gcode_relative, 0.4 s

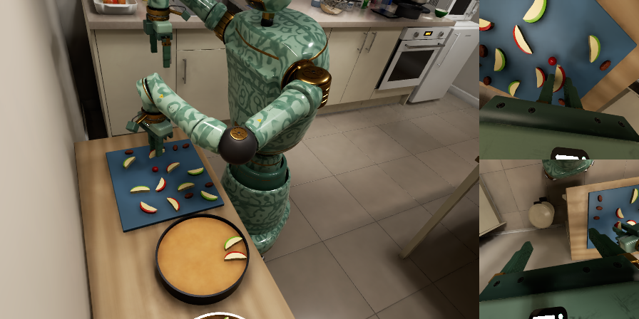R 407 -164 271, 0 0 -100, 0 100 0, 110. L 509 71 76, 1 0 -100, 27 -96 0, 20. Base. Camera 730 792 704, -46 -60 -65, -85 50 14

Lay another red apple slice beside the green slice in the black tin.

T2 G91 G1 X-17.0 Y90.8 Z9.8 A-0.1 B0.0 C5.9 S18.0
